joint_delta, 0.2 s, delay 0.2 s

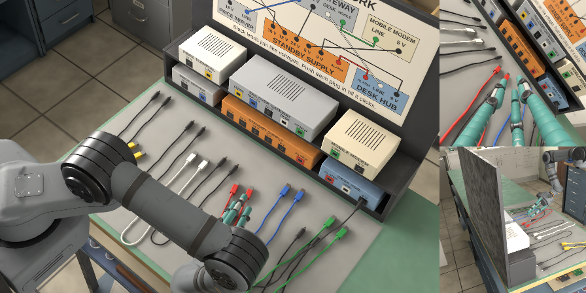R joints 39 41 95 116 71 83 -147, 481 -215 58, 91 26 -34, 33 9 94, 28. Torso joints 908. Base. Camera -137 -605 1257, 48 37 -80, 64 -77 4

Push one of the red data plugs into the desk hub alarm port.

R513481529472502498498500 T502 B500500500
